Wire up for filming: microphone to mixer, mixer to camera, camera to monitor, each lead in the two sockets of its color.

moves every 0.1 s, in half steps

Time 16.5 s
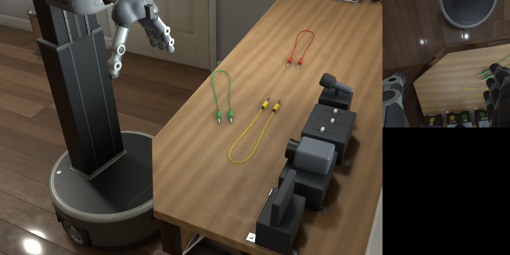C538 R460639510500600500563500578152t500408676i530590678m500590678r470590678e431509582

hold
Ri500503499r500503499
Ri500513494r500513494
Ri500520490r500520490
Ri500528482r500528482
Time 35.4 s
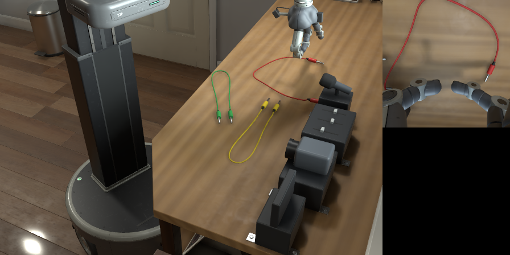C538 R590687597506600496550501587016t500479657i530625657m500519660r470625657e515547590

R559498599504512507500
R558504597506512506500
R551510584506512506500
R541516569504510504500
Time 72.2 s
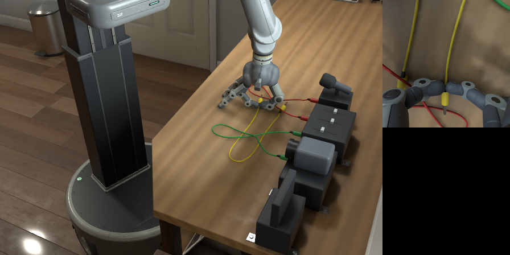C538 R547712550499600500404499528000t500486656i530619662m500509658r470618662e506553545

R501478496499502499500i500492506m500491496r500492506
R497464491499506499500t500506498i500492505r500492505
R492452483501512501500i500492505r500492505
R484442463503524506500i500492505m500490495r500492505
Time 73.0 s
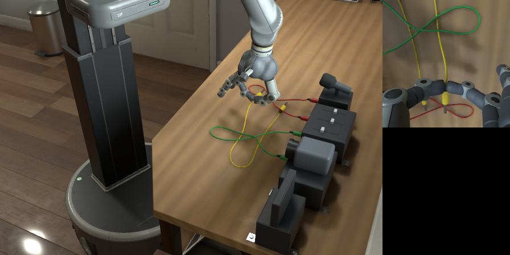C538 R539694532492599507425490566000t500487657i530600674m500509659r470599674e491542535

R455488396514568512500e452516436
R454496395515570510500m500489494r500497501
R454502397515570507500
R455508396515568505500
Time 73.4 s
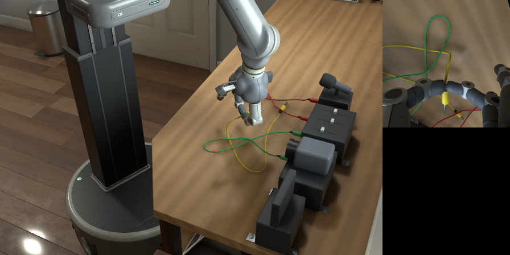C538 R529692509493597523470476592000t500487658i530598676m500509659r470595676e480547520

R457510395517568503500
R461516393517568500500
R467520393517566497500
R478526405513556496500
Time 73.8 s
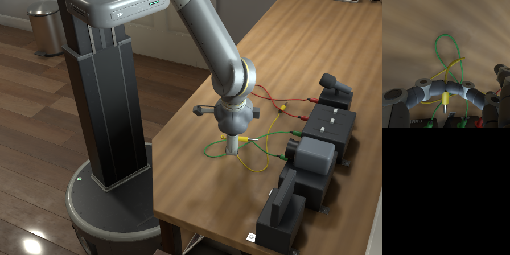C538 R521695486507593536520463591000t500487658i530597676m500509659r470594676e467558507

R491530422510546496500
R507530446506530497500
R513528465503516497500
R513520482
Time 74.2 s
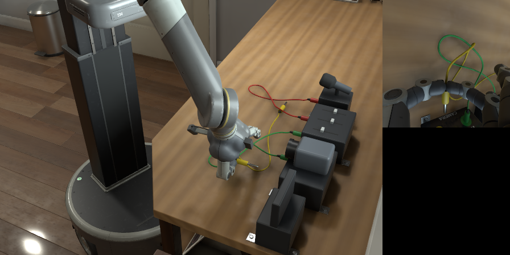C538 R522702473519590539541457580000t500487658i530597676m500509659r470594676e463571501

R509512492
R504506499497500500500
R503502500
hold
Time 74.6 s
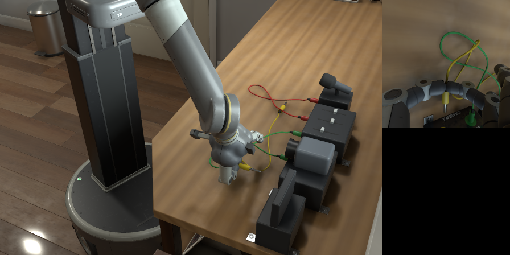C538 R523704472519591538542458580000t500487658i530597676m500509659r470594676e464573500

hold
hold
R516498493499504496500
R531498484497508494500
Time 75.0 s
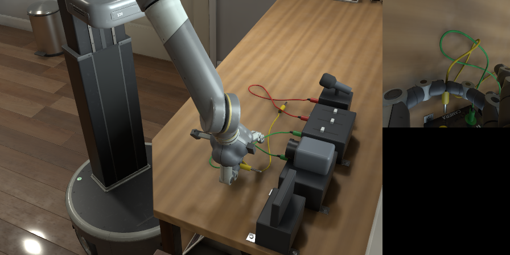C538 R524703471521591537542458580000t500487658i530597676m500509659r470594676e464573500

R539500479499506496500
R541502480499504496500
R537502484499502499500
R529498486
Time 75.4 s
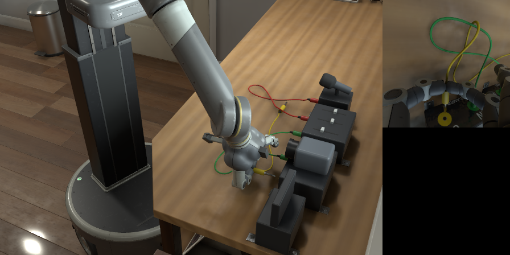C538 R533704467524590535544457579000t500487658i530597676m500509659r470594676e467578500

R520500489
R516500490
R513500493
R509500494
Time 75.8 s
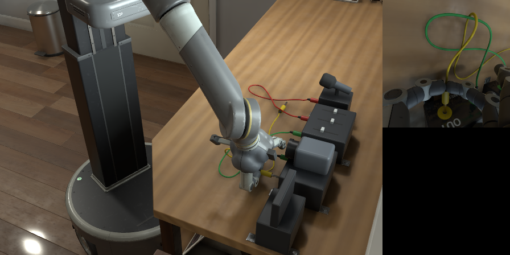C538 R537704465524591535544458579000t500487658i530597676m500509659r470594676e470581501

hold
hold
hold
R504498499497496494500
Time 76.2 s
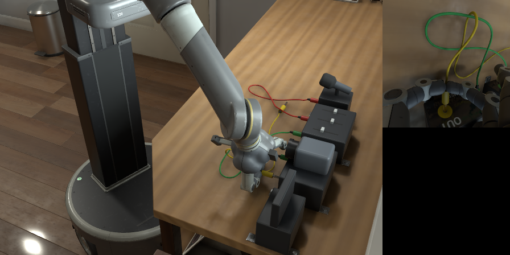C538 R537704464524590535543458580000t500487658i530597676m500509659r470594676e470582501

R509498497496492490500
R510500493493490487500
R513500493495488486500
R519498493495490486500i500499500m500490495
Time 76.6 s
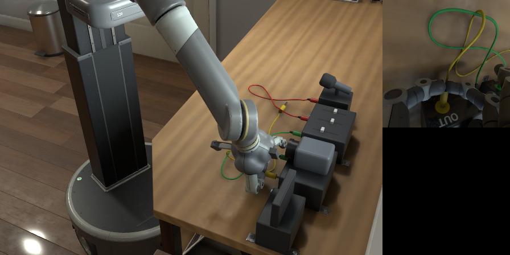C538 R539704463529589534534457584000t500487658i530597676m500509659r470594676e467582500

R520498492495492489500m500489494
R520496492496494493500i500499500
R526494489i500498501
R530494488
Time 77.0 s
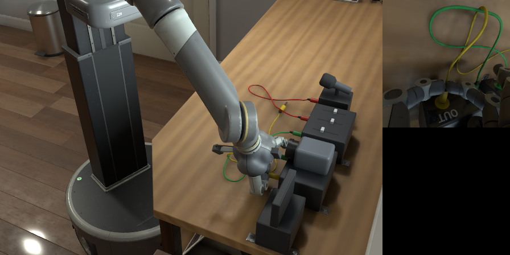C538 R541704462532589533529458586000t500486658i530596676m500510659r470594676e467584499

R528496489
hold
hold
R518496496
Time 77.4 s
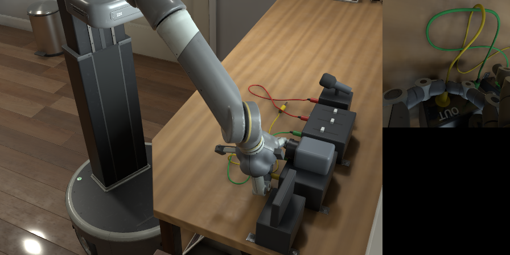C538 R543704461532589533529458586000t500486658i530594677m500510659r470594676e468585500

hold
R516496496
R510498499
R500498503
R496498504e499490501
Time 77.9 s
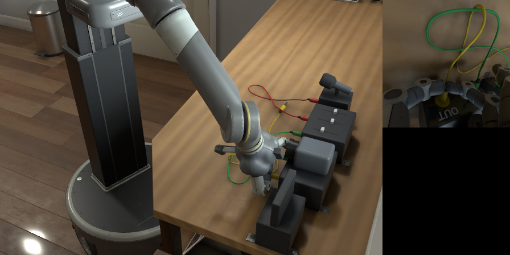C538 R543703461533589532529458586000t500486658i530594677m500509659r470594676e467584499

R494500506e503492503
R494500506
hold
R494502503t500506497i500501499m500492496r500501500
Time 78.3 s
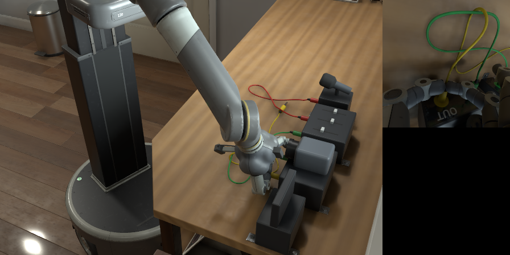C538 R542703462533589532528458586000t500486658i530594677m500509659r470594676e468583500

Rt500504498i500505497m500496498r500506498
Ri500509496r500509496
Rt500501498i500513493m500499498r500512493
Rt500497499i500516490m500505500r500516490
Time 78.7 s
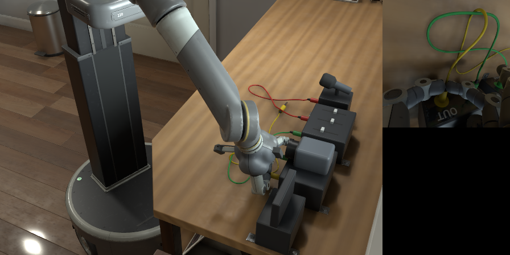C538 R542703462533589533528458586000t500486658i530603673m500509660r470603673e468583500

R496502504t500493500i500516489m500509501r500518488
R493500504i500517487m500509501r500517487
R481490507t500495500i500511492r500511491
R467478512500496500500i500507494
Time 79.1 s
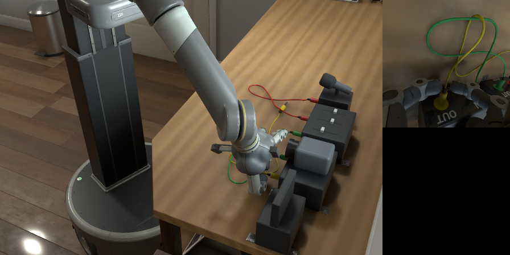C538 R540703463533589533528458586013t500481658i530620661m500517660r470620660e466581499

R454466528497486503500
R451460547494474506500
R468458573489456508500i500504496
R488462595484438510500i500505496e519426534
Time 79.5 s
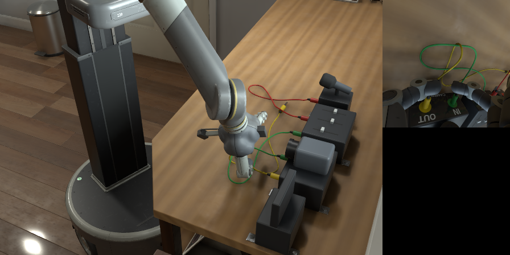C538 R530695473524591533511464592016t500479657i530620661m500519660r470624657e462566502

R512472605480428511500e536438540
R528482604479428510500i500504496e545452540
R539488604477426505500i500501499e553458546
R546492603477426502500e561462555
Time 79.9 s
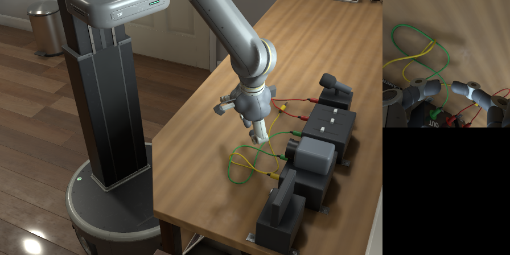C538 R535690495503597524461479590016t500479658i530624657m500519660r470624657e470554511

R551496601477428500500
R549500597477430497500
R545508584480440494500
R541516569485450493500
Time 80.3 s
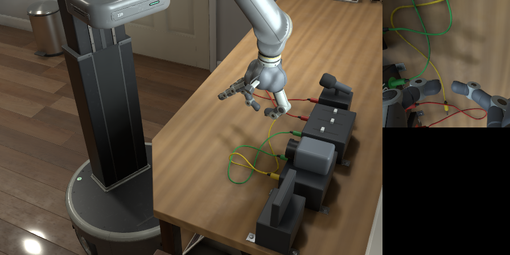C538 R545691516497600506421494560017t500479658i530625657m500519660r470624657e484547524

R535522544489464494500
R528524523493478496500
R518520510
R510514502501498499500
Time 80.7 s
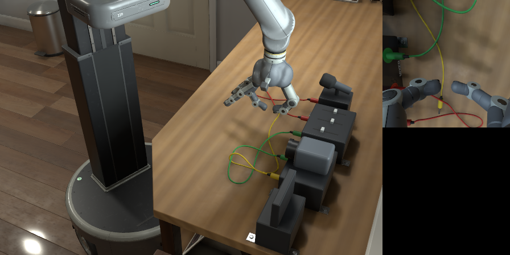C538 R552696522500600500410500544017t500479658i530624657m500519660r470624657e490549528

hold
R500502497500500500500
R500500500
hold
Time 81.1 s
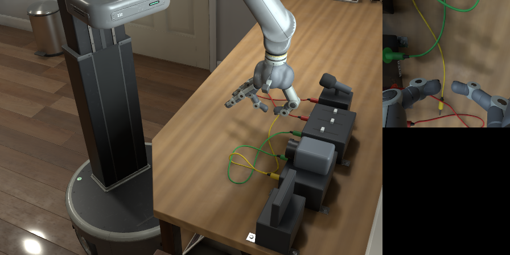C538 R552697522500600500410500544017t500479658i530624657m500519660r470624657e491550528

hold
hold
R500512500
R501524499499500499500
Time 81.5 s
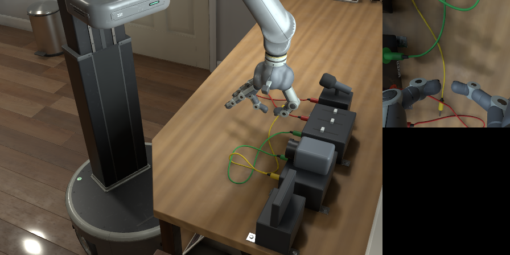C538 R552698522500600500410500544017t500479658i530624657m500519660r470624657e491551528

R503536497
R503542497
R503542500
R501540501
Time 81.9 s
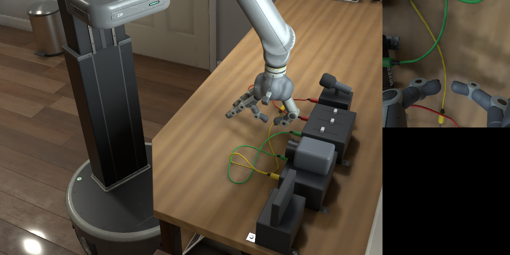C538 R553707522500600500410500544017t500479658i530624657m500519660r470624657e495557527

R500532500
R499522499t500504500m500496500
R500514500t500505500m500495500
R500508500m500495500
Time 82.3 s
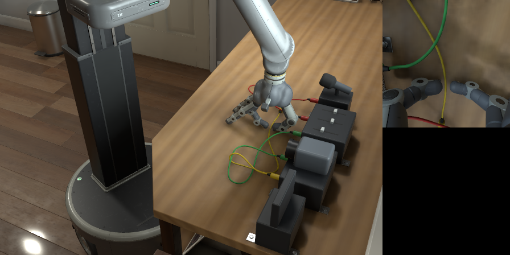C538 R553712522500600500410500544010t500482658i530624657m500516660r470624657e496561526

Rt500504500m500495500
Rt500503500m500495500
Rt500503500
R500502500t500503500m500496500
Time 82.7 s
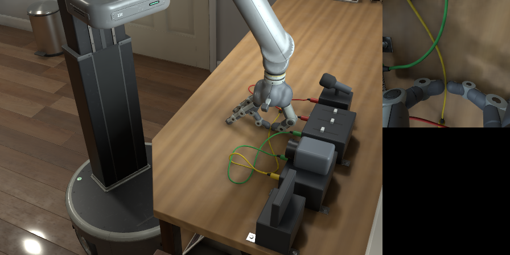C538 R553712522500600500410500544002t500485657i530624657m500510659r470624657e497561526

Rt500504500m500496500
hold
Rt500504500m500497500
Rt500504500m500496500
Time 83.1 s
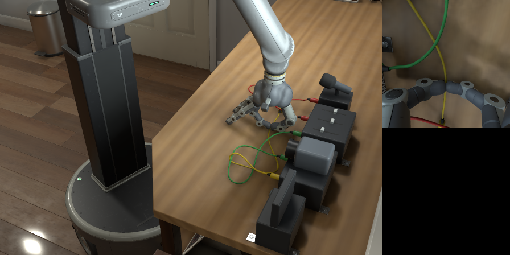C538 R553712521500600500410501544000t500488658i530624657m500508660r470624657e497561526

Rt500504500m500495500
R496502501t500499500m500498500
R490502504500506500500t500502499i500499501m500496498r500499501
R480504505500510500500t500505496i500495504m500492495r500494505
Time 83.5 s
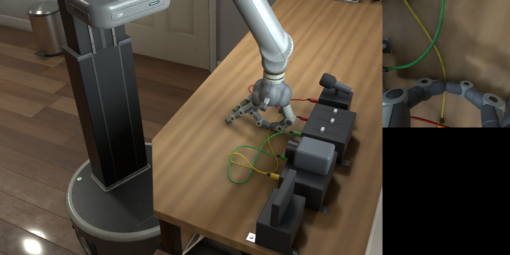C538 R552712522501600500411501547000t500488658i530624658m500507660r470624657e496561527

R469502508501514501500t500508495i500493506m500489493r500493506
R460502508501520501500i500493506m500488493r500492506
R452502508500526500500i500492506r500492506
R445502506500530500500i500492506r500492506
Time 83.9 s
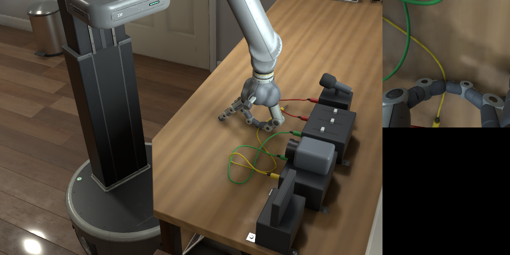C538 R543711523500600500420500560000t500488658i530616664m500507660r470616664e495557527

R442504503499530499500i500492506r500492505
R442504500499530499500i500492505r500492505
R442506498497532497500i500492505r500492505
R445506495497530497500i500492505r500492505
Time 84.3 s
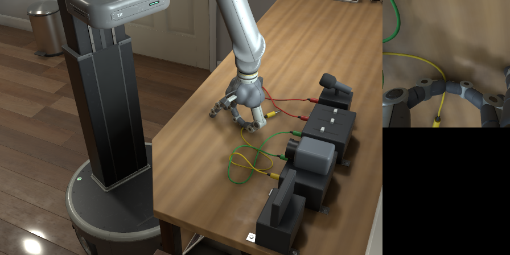C538 R531711523499600502437498577000t500488658i530610668m500507660r470609668e492552528

R452508494496524499500i500492505r500492505
R463508494494518497500i500492505r500492505
R475508497493510496500i500492505r500492505
R482510495493504496500i500492504r500492505
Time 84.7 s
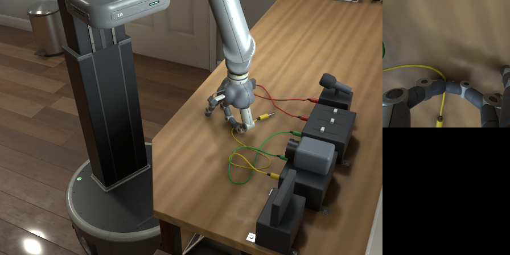C538 R525710523498600503447497585000t500488658i530605672m500507660r470605671e490550527

Rr500492504
Rr500492504
Ri500492504
Ri500491504r500491504
Ri500494503m500489493r500494503
Rt500503497i500502499m500496495r500502499
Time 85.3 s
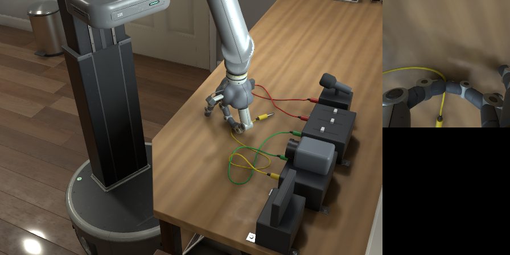C538 R525711523498600504448496586000t500488658i530603672m500507660r470604672e489550526

R494510494t500496499i500515491m500506499r500512493
R496508496t500491500i500512492m500511500r500512492
R497500500t500490501i500508494m500512501r500509494
R500480500494498497500i500509493m500508501r500509493
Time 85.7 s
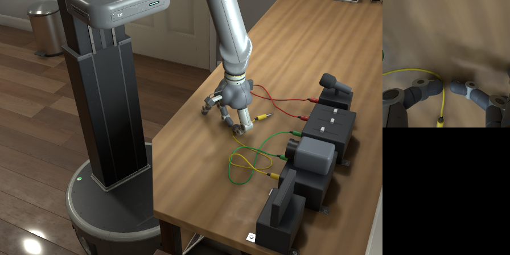C538 R524710522499600501447499585013t500481658i530615664m500517660r470616664e490549528

R503462500496500499500i500511491m500503500r500511491
R508442503t500499500i500508493r500508493
R521430510499502499500i500503497
R545432523499506499500r500501499e495456538
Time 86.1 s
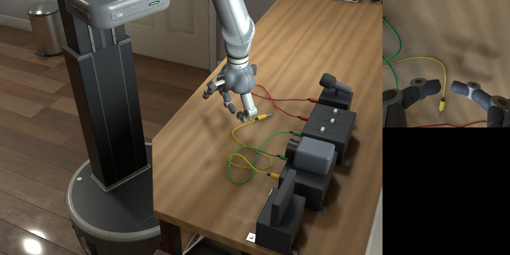C538 R527697524501600499449501586017t500479658i530624657m500519660r470625656e486540532

R566446534496508499500e516470548
R576476538496510499500e532494542
R566502534497510500500e539514532
R548512523e536518523
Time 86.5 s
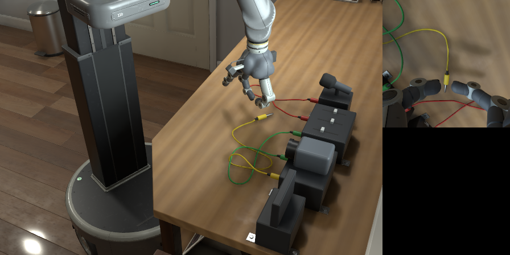C538 R541693531501600497454503589017t500479658i530625656m500519660r470625656e492538541

R534512515499504499500e527514516
R518512510
R507510504
hold
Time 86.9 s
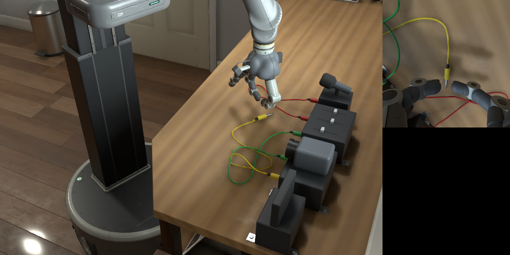C538 R546695533501600496456504590016t500479658i530625656m500519660r470625656e496541544

hold
hold
R494514497501502501500
R487528496503502500500
R486540494504502501500
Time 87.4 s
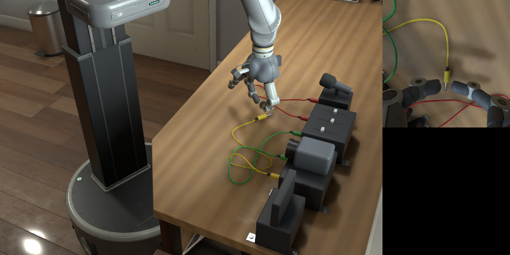C538 R545699533501600497457503590016t500479658i530625656m500519660r470625656e497543542

R487544496504504501500
R489546497
R493544498503502500500
R497534500
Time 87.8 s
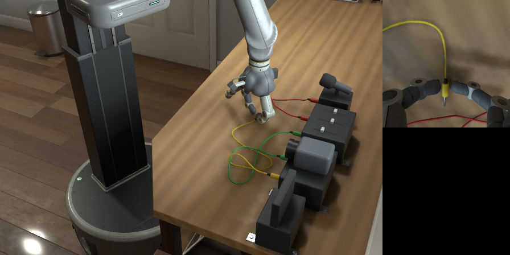C538 R543707532500600499458501591016t500479658i530625656m500519660r470625656e500550538

R499524499t500504500m500496500
R500514500t500505500m500495500
R500508500m500495500
Rt500504500m500495500
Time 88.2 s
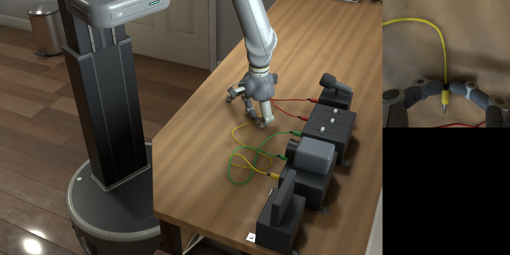C538 R543712532500600500459500591009t500483657i530625656m500515660r470625656e501553537

Rm500495500
Rt500503500
Rt500500499i500499501m500499499r500499501
Rt500502498i500496504m500496497r500496504
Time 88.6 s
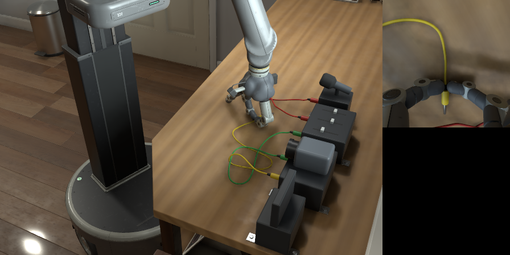C538 R543712532500600500459500591003t500485657i530625657m500511660r470625657e501553537

Rt500504497i500493506m500492495r500493506
Ri500493506r500493506
Rt500505498i500492506m500491496r500492506
Rt500506498i500492506r500492506
